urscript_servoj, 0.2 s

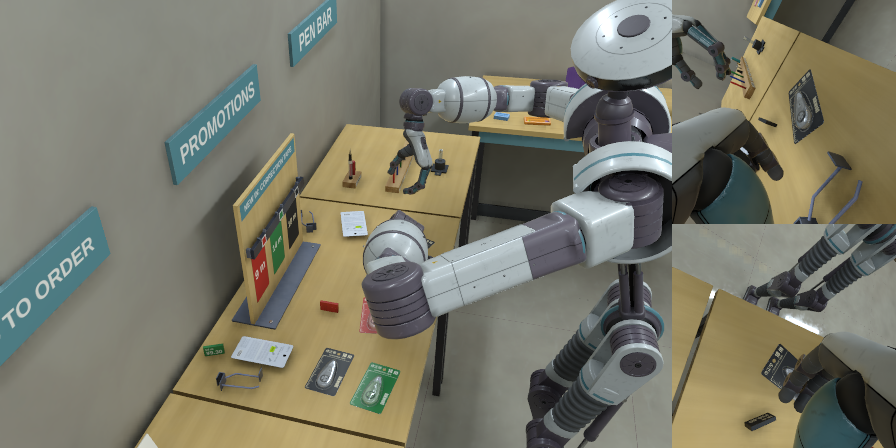R joints 51 68 -40 110 -86 86 53, 584 -373 172, 55 12 -82, -77 46 -45, 64, tips 21 16 153, 30 100 155, 6 100 154. L joints 92 38 -108 118 40 -34 4, 570 -58 77, 46 -3 -89, 2 100 -2, 46, tips 21 -13 153, 22 -103 155, 8 -54 93. Torso joints 545. Base. Camera 247 1332 1183, 26 -79 -56, -96 -29 -4
servoj([0.8977, 1.1898, -0.6938, 1.9284, -1.5084, 1.4979, 0.9181]) # right
rq_move(117) # right
set_thumb([0.021, 0.016, 0.153]) # right
set_index([0.030, 0.100, 0.155]) # right
set_middle([0.006, 0.100, 0.154]) # right
servoj([1.5972, 0.6591, -1.8771, 2.0557, 0.6907, -0.5934, 0.0614]) # left
rq_move(157) # left
set_thumb([0.021, -0.013, 0.153]) # left
set_index([0.022, -0.103, 0.155]) # left
set_middle([0.008, -0.054, 0.093]) # left
set_torso([0.545])
set_base([0.000, 0.000, 0.0000])

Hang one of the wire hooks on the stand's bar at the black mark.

servoj([0.8964, 1.1911, -0.6930, 1.9291, -1.5069, 1.4960, 0.9165]) # right
set_index([0.030, 0.100, 0.154]) # right
servoj([1.5682, 0.6486, -1.8755, 2.0363, 0.6671, -0.5897, 0.0618]) # left
rq_move(156) # left
set_thumb([0.022, -0.013, 0.153]) # left
set_base([0.000, 0.000, 0.0001])
